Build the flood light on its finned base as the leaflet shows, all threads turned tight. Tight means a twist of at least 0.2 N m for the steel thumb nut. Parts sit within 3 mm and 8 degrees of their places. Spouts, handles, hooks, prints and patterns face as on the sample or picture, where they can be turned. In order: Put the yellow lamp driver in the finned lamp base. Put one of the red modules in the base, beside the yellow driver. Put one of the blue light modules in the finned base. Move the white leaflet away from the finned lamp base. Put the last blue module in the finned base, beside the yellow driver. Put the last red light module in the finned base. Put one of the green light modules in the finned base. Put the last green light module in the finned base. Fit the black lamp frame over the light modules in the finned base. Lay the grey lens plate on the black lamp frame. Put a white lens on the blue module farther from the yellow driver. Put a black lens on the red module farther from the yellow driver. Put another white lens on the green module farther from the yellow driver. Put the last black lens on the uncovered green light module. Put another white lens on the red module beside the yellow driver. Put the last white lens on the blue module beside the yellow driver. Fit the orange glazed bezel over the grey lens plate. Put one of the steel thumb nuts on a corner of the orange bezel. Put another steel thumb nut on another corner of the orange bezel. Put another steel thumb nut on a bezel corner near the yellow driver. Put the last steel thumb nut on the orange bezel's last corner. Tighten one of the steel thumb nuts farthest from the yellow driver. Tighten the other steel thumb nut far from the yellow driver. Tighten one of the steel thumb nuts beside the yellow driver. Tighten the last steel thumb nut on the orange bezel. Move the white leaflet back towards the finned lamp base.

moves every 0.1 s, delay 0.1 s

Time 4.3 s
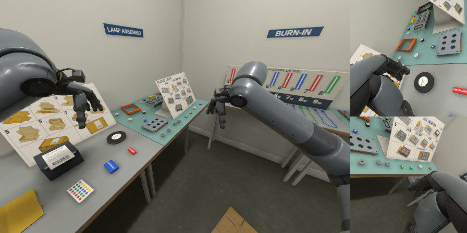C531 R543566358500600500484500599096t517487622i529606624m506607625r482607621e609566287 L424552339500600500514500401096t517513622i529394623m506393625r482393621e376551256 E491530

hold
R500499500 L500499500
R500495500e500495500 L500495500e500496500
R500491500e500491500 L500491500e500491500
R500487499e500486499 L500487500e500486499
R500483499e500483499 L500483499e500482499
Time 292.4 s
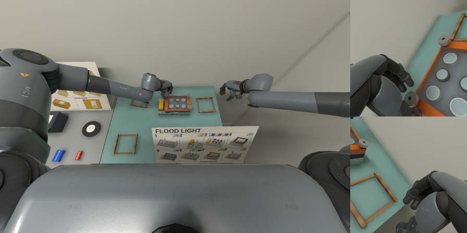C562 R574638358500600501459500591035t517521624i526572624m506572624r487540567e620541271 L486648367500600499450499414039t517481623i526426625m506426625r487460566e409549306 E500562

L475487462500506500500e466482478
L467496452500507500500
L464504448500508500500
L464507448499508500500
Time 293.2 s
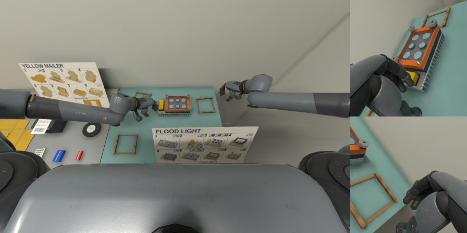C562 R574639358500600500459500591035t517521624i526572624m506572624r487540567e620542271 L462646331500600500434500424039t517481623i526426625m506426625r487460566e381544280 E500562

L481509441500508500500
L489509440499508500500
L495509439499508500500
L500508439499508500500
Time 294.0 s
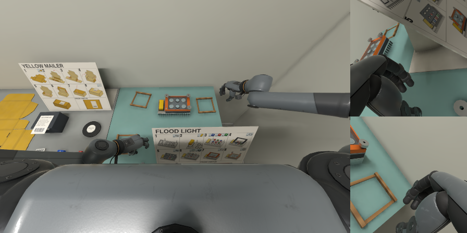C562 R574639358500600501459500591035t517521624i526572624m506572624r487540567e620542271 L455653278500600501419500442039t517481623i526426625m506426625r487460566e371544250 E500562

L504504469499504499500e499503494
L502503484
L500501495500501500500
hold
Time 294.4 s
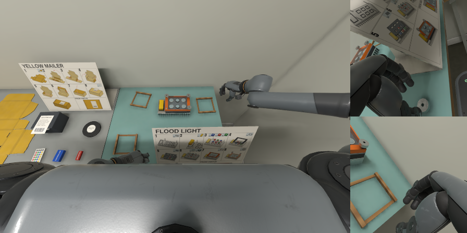C562 R574639358500600501459500591035t517521624i526572624m506572624r487540567e620542271 L456654263500600500416501446039t517481623i526426625m506426625r487460566e371546247 E500562

L500500501
hold
hold
L499510500499500500500
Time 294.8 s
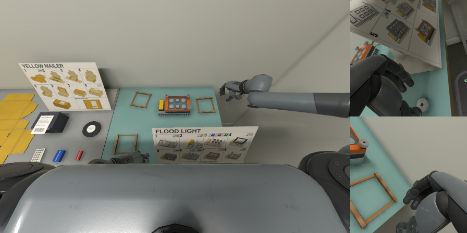C562 R574639358500600501459500591035t517521624i526572624m506572624r487540567e620542271 L456654263500600500415500447039t517481623i526426625m506426625r487460566e371546247 E500562

L499520500
L499524500
L499523501
L500518501
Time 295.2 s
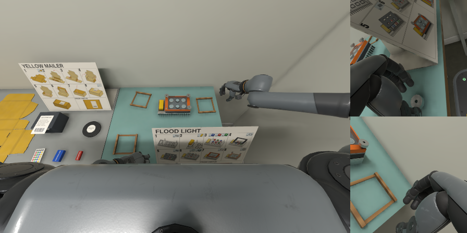C562 R574639358500600501459500591035t517521624i526572624m506572624r487540567e620542271 L456662263500600499415500447039t517481623i526426625m506426625r487460566e371552249 E500562

L500513500
L500507500
hold
Lt500499501m500499500
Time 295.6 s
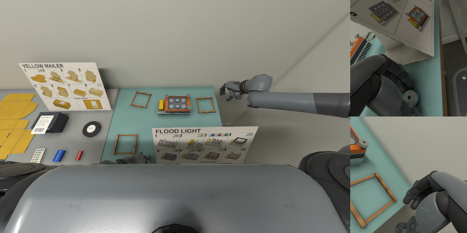C562 R574639358500600501459500591035t517521624i526572624m506572624r487540567e620542271 L456667263500600500415500447038t517481623i526426625m506427625r487460566e372557250 E500562

hold
Lt500497500i500503500m500503500
L499501499t500494500i499506500m500505500
L499500499m500505500
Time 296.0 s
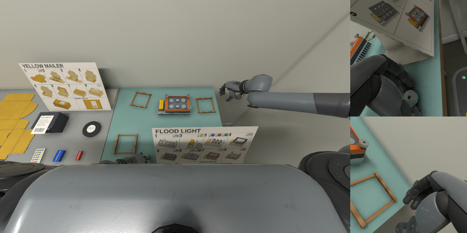C562 R574639358500600501459500591035t517521624i526572624m506572624r487540567e620542271 L456667263500600499415500447037t517480624i526426625m506427625r487460566e372557250 E500562

L499500499500501501500t500495500i499507500m500505500
Lt500495500i499507500m500505500
Lt500495500i499507500m500505500
Li499508499m500506500
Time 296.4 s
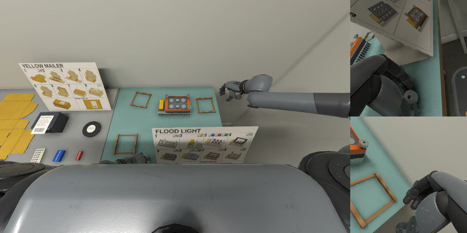C562 R574639358500600501459500591035t517521624i526572624m506572624r487540567e620542271 L456667263500600500415499448024t517474624i525432626m506434625r487460566e372556250 E500562

Lt500501500i499509499m500503500
Lt500499499i500503499m500501499
Lt501491498i500504499m500502499r500500499
Lt501484496i500505498m500505498r500500497
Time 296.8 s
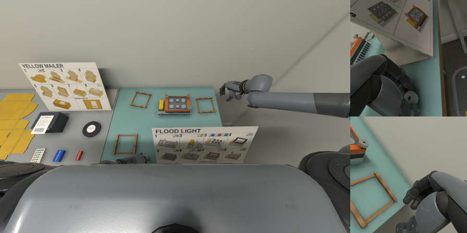C562 R574639358500600501459500591035t517521624i526572624m506572624r487540567e620542271 L456667263499600499415499448021t517474624i525437625m506436625r487460566e372556250 E500562

Lt502481495i499508497m500507497
Lt501483495i499509497r500500497
Lm500508497r500500497
Lr500500497
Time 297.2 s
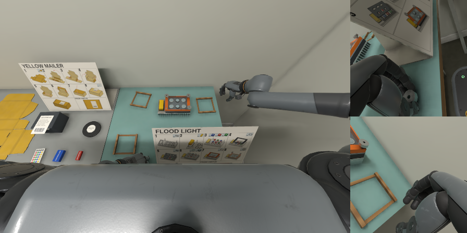C562 R574639358500600501459500591035t517521624i526572624m506572624r487540567e620542271 L455667263499600499415499448018t517471623i525437625m506436624r487460563e372556250 E500562

L500499500t502485496r500500497
L500492500
L500483503r500499497
L498477519
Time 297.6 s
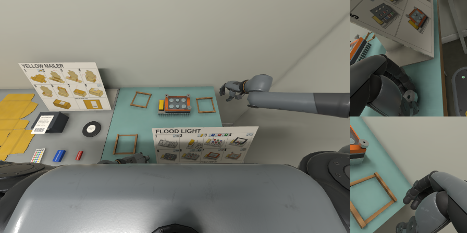C562 R574639358500600501459500591035t517521624i526572624m506572624r487540567e620542271 L456665263499600499415499447018t517471623i525437625m506437625r487460560e372555250 E500562

L495474537500499500500
L494478549r500499499
L495484555500499499500e503485516
L498486557
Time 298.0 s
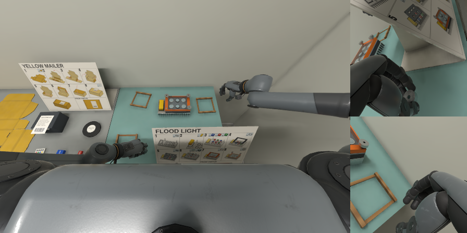C562 R574639358500600501459500591035t517521624i526572624m506572624r487540567e620542271 L453655280500600499415499447018t517471623i525437625m506437625r487459558e371546251 E500562

L503487557501498500500r500499499
L511488555
L518488553e516492545
L525488552500499500500
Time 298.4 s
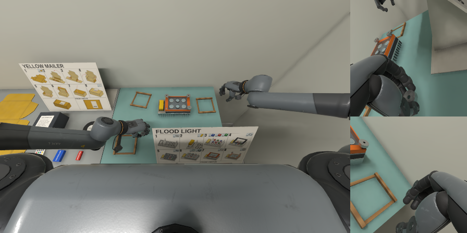C562 R574639358500600501459500591035t517521624i526572624m506572624r487540567e620542271 L456650305500600500416500445018t517471623i525437625m506437625r486457557e374543264 E500562

L530489549500498500500
L535489546
L537490544501499500500
L538489544501499500500
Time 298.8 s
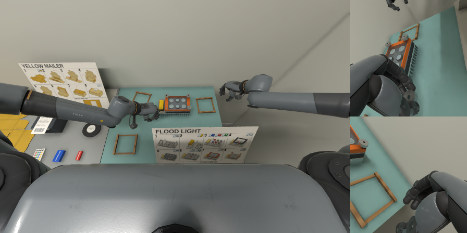C562 R574639358500600501459500591035t517521624i526572624m506572624r487540567e620542271 L470646326500600499417500444018t517471623i525437625m506437625r486457557e385539285 E500562

L537489542
L530492533501499500500
L520494522e523494517
L509496511
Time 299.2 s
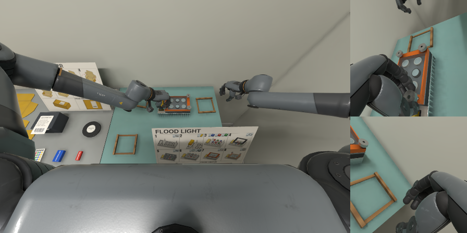C562 R573639358500600500459500591035t517521624i526572624m506572624r487540567e620542271 L484642342500600499418499443018t517471623i525437625m506437625r486457557e400536300 E500562

L502498503
hold
hold
L500508500
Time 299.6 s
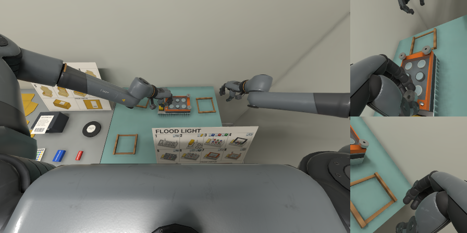C562 R574639358500600501459500591035t517521624i526572624m506572624r487540567e620542271 L486641344500600500418500443018t517471623i525437625m506437625r486457557e403535303 E500562

L500514500499500500500
L500514499
L500510499
L499505500
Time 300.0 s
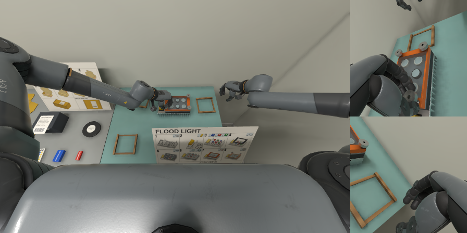C562 R574639358500600501459500591035t517521624i526572624m506572624r487540567e620542271 L485646344500600499418499443018t517471623i525437625m506437625r486457557e403539303 E500562

hold
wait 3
L500500500
L501501500499499500500
L501502500
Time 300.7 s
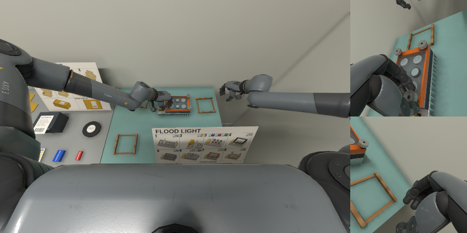C562 R574639358500600501459500591035t517521624i526572624m506572624r487540567e620542271 L485647344500600499418499443018t517471623i525437625m506437625r486457557e403540303 E500562

L500503500
L500504500
L500504500
L500504500
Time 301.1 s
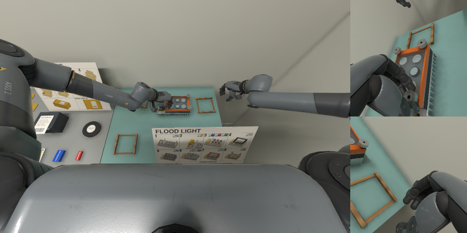C562 R574639358500600501459500591035t517521624i526572624m506572624r487540567e620542271 L486649344500600498418499442018t517471623i525437625m506437625r486457557e404541303 E500562

L500504500
hold
L500501500
hold
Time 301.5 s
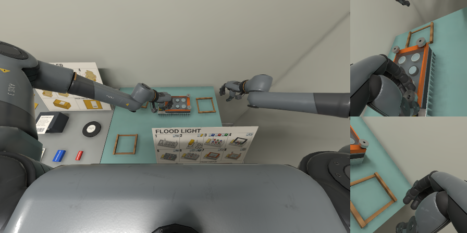C562 R574639358500600501459500591035t517521624i526572624m506572624r487540567e620542271 L486650344500600498418499442018t517471623i525437625m506437624r486457557e404543303 E500562

hold
L500500500t501488497i500506498m500506498
Lt500496499i500502499m500502499
L500500500t500501500i500499500m500499500
Lt500501500i500499500
Lt500502500i500498500m500498500
Lt500502500i500498500m500497500
R498500500 Lt500502500i500498500
R486500503500502500500 L500499500t500504500i501494500m500495500r500501503
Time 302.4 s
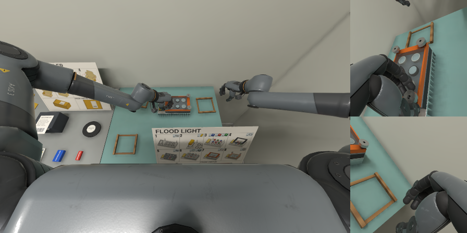C562 R574639358500600501459500591035t517521624i526572624m506572624r487540567e620542271 L486650344500600498418499442023t517474624i525435625m506434625r486457557e404543303 E500562

R470501506500503500500 L500498500t500502500r500501505
R454503508500505500500 L500493500i500496500r500500506
R443503510500506500500 L498488501500502500500i500499500r500501506
R438503511500506500500 L488486508500509500500r500501505
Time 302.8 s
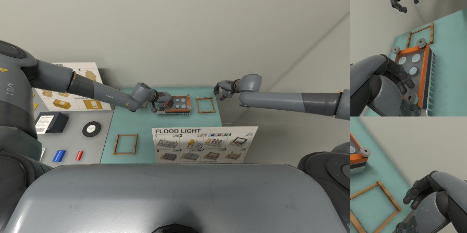C562 R562640361500600500463500593035t517521624i526572624m506572624r487540567e618547276 L486649344500600498418499442031t517477624i526429625m506430625r487458561e404542303 E500562

R438503512501506500500e474525533 L476489516501516500500
R438503512501507500500 L468501522501521499500r500501502
R440502511500507500500 L466514523500523499500
R452502509500505500500 L475520517500519500500
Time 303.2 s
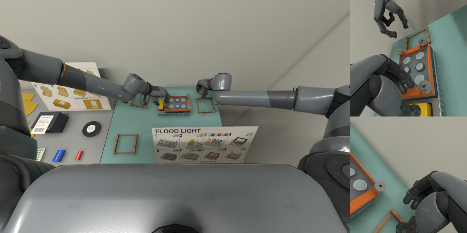C562 R535641366500600500472500596035t517521624i526572624m506572624r487540567e607558290 L477645350500600500408500461031t517477624i526429625m506429625r487459566e403536303 E500562

R467502506500503500500 L488518509500513500500
R485501502 L497511502500507501500
hold
L501499499501500500500
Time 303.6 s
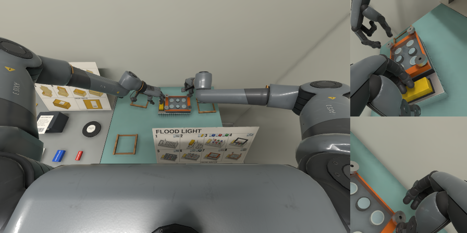C562 R520642368501600499478501597035t517521624i526572624m506572624r487540567e597564297 L470652354500600499402500481031t517477624i526429625m506429625r487460566e406542304 E500562

hold
hold
hold
hold
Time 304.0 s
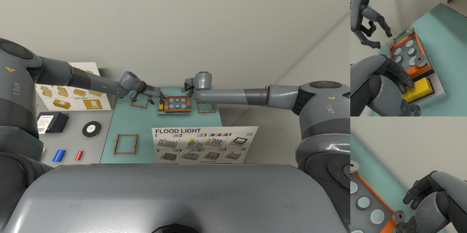C562 R520642368500600500477500597035t517521624i526572624m506572624r487540567e597564297 L470652355500600500402501481031t517477624i526429625m506429625r487460566e406542304 E500562

L501502499
R500499500 L500506499
L499509499499499501500
L499509500
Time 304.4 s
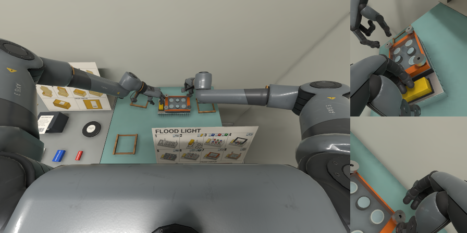C562 R520642368500600500477500597035t517521624i526572624m506572624r487540567e597564297 L470653355500600500402500481031t517477624i526429625m506429625r487460566e405543305 E500562

L500507500
L499509500
hold
L497509500500500501500
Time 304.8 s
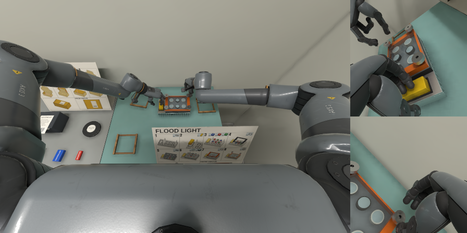C562 R519642368500600500477500597035t517521624i526572624m506572624r487540567e597565298 L470655355501600500402501481030t517477624i526431624m506430624r487460566e406545306 E500562

L497510500i500497501
Lm500498501
hold
Li500496501
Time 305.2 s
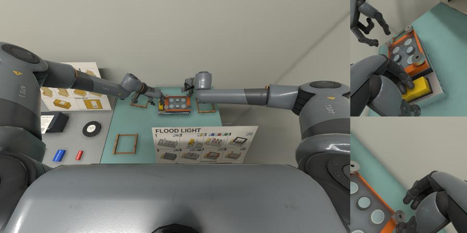C562 R520642368500600500477500597035t517521624i526572624m506572624r487540567e597565298 L470655355502600500402501481029t517477624i526431624m506431624r487460566e406545305 E500562

R500501502
Re499491504 Li500495502m500497501
Re497479509 L497511500
Re495474511
R499501503500500500500e493474511 Li501494502
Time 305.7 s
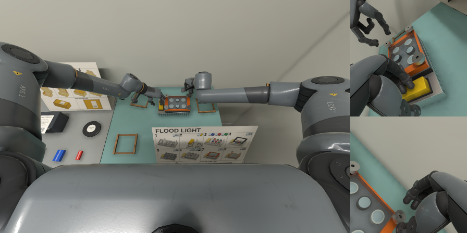C562 R519642368500600500477500597035t517521624i526572624m506572624r487540567e596560300 L470655355502600500402502481030t517477624i525431624m506430624r487460566e406546305 E500562

Re491474511 Lm500498501
Re489473511 Li501493501
Re488473510
R500501502500500500500e490481508
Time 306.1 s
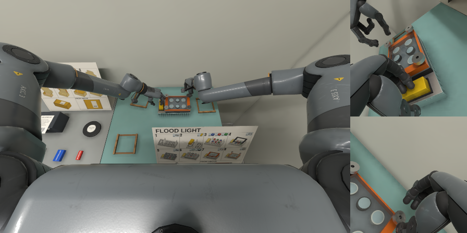C562 R519642369500600500477500597035t517521624i526572624m506572624r487540567e593550305 L470655355502600500402502481030t517477624i526431625m506429625r487460566e406546305 E500562

Li501493502m500499501
Li501492502
hold
L498511500
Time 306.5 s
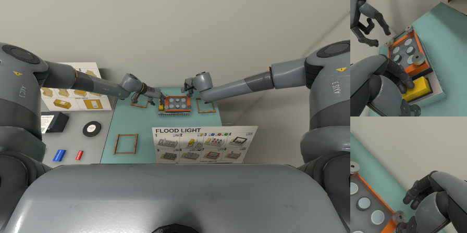C562 R520642369500600500478500597035t517521624i526572624m506572624r487540567e590544307 L470655355502600500402502481030t517477624i526431624m506429625r487460566e406546305 E500562

Li501491502
Lm500500501
R500502503
R501503504499500501500 Li501490501
hold
R500502503
hold
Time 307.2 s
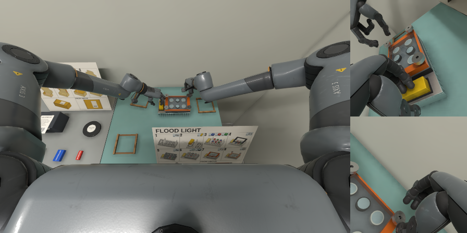C562 R520642369500600500477500597035t517521624i526572624m506572624r487540567e590545306 L470655355502600500402502481031t517477624i526431625m506429625r487460566e406546305 E500562

hold
Li501490502
Lm500500501
hold
R500502503
R501503504
Li501491501m500501500
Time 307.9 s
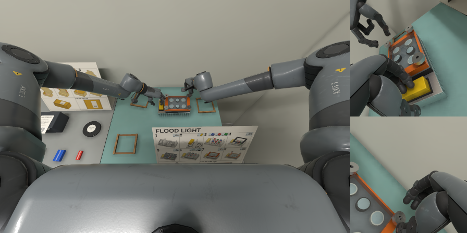C562 R520643369500600500477500597035t517521624i526572624m506572624r487540567e590545307 L470655356502600500402502481031t517477624i526429625m506429625r487460566e406546305 E500562

R500502503
hold
hold
R500509500
R500516499500500499500
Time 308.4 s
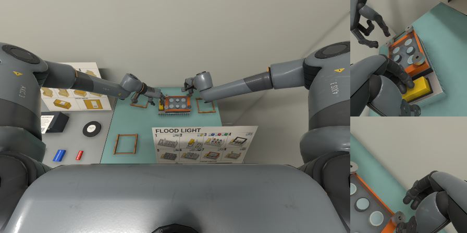C562 R520643370499600500477500597035t517521624i526572624m506572624r487540567e590545307 L470655355502600500402502481031t517477624i526430625m506429625r487460566e406546305 E500562

R500517499 Lm500501500
R500514500
R500512502
R500511502 Li501490501
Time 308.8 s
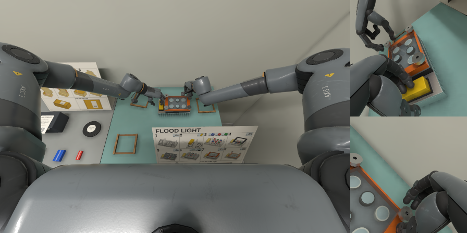C562 R520649369500600500477500597035t517521624i526572624m506572624r487540567e589550307 L470655355502600500402502481031t517477624i526430625m506429625r487460566e406546305 E500562

hold
Rt500501500
Li501491501
hold
R500504503t501501500
R500500508
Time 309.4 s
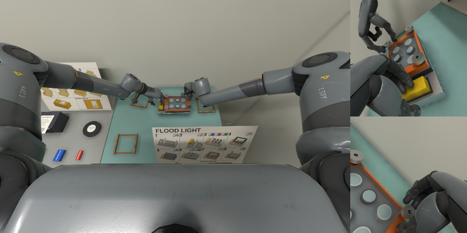C562 R520651369500600500477500597035t516521624i526572624m506572624r487540567e589551307 L470655356502600500402502481031t517477624i526429624m506429624r487460566e406546306 E500562

R498497512t501502500e494496504 Li501492502
R491497511501500501500t500501500e493497504
R486499508
R486500512500500500500t501505499
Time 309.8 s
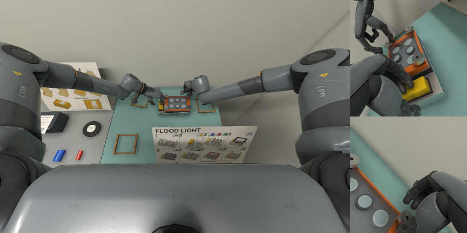C562 R518649371500600500477500597038t516518624i526572624m506572624r487540567e587550308 L470655355502600500402502481031t517477624i526429624m506430624r487460566e406546305 E500562

R491501516t501506499
R499500519t500507499
R508501518t499507499
R515502514
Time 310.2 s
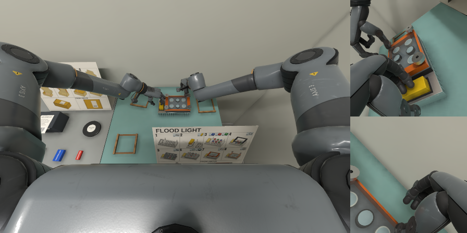C562 R514649376500600500477500597035t519520624i526572624m506572624r487540567e582551310 L470655356502600500402502481031t517477624i526429625m506430625r487460566e406545306 E500562

R519502508t496503499
R518503499t496499500
R516503493t496496501e513497494 L499511500i501493501m500499500
R510503488t496494501e512496494
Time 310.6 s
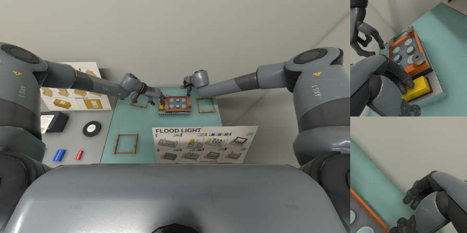C562 R520649379500600501478499597027t518529622i526572624m506572624r487540567e585550309 L470655355502600500402502481031t517477624i526429625m506430625r487460566e406545305 E500562

R503503485t498491502e508499496
R494504486t500490502 L498511500
R487503489t501490502
R482503494t503493501
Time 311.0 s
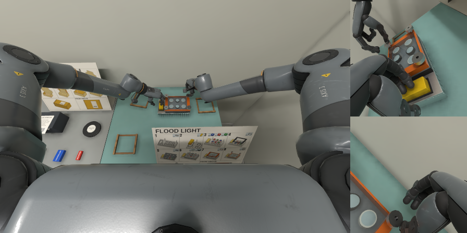C562 R522649374500600501478499597032t512524623i526572624m506572624r487540567e588550307 L470656355502600500402502481030t517477624i526430624m506430624r487460566e406546305 E500562

R481502501t505497500 Lm500498501
R484501509t506501500 L497511500
R489501516t505505500 Li501492502
R499501518t503506500
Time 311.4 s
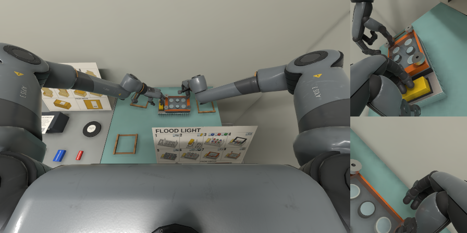C562 R515650373500600500477500597042t516514624i526572624m506572624r487540567e584552309 L470656356502600500402502481031t517477624i526429624m506429624r487460566e406546306 E500562

R508501517t501507499 L499511500
R514502512t498507499e502496500
R518502508t497506499
R520502501t494503499 Lm500501500
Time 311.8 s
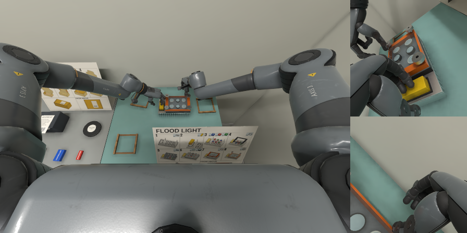C562 R516649379499600500477500597034t523521624i526572624m506572624r487540567e582551310 L471655356502600500402502481032t517477624i526428625m506428625r487460566e406546306 E500562

R518504493t495498500 L499511500i501494501
R511504487t494495501
R504504484t495491502 Li501494501
R494504484t497489502
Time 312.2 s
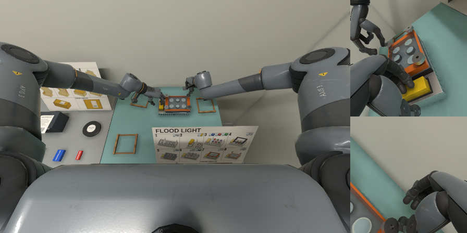C562 R522649377500600501478499598025t517531622i526572624m506572624r487540567e587550308 L470655355502600500402502481031t517477624i526430625m506430625r487460566e406545305 E500562

R487504488t499488502 L497511500
R481503494
R480502501t503496501 Li501492502
R483501509t505501500e484500508 L497511499
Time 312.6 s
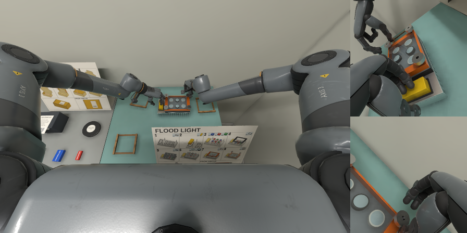C562 R519649372500600500477500597040t511516624i526572624m506572624r487540567e587551308 L470655356502600500402502481030t517477624i526430624m506430624r487460566e406546306 E500562

R489501515t505504500 Lm500499500
R498501518t504508499
R508502517t502510499 L499511500
R515502513t500510499
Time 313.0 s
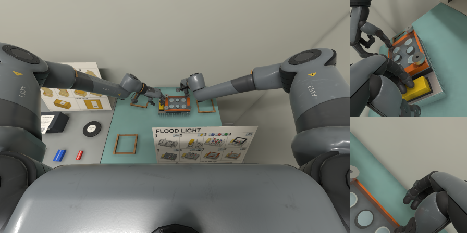C562 R514650376500600500477500597042t519513624i526572624m506572624r487540567e582551310 L470655356502600500402502481031t517477624i526428625m506429625r487460566e406546305 E500562

R519502508t498508499
R521502501
R518504493t495499500 L499511500
R512504487t494495501 L499511500i500495500
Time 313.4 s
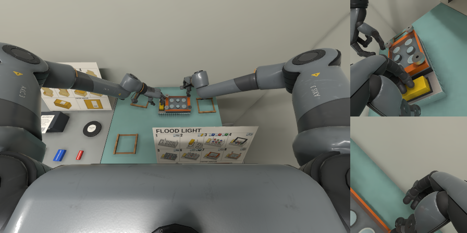C562 R520649379500600501478499597027t521528622i526572624m506572624r487540567e585551309 L470655355502600499402502481032t517477624i526428625m506429625r487460566e406546305 E500562

R504504484t494491502
R494504484t496489502e504499498
R487504488t499488502e498500501 L497511499
R481502494t501491501e492502504
